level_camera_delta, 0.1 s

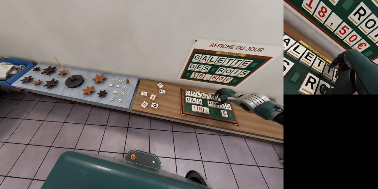R 504 542 338, 3 99 14, 21 -14 97, 32, tips 12 15 124, 15 80 125, 6 44 74, -10 40 65, -22 40 59. Base. Camera 1466, 0 82 57, 100 0 0

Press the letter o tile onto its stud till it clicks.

R502519496500500500501t503499501i500501500m500500500r500500500l500500501
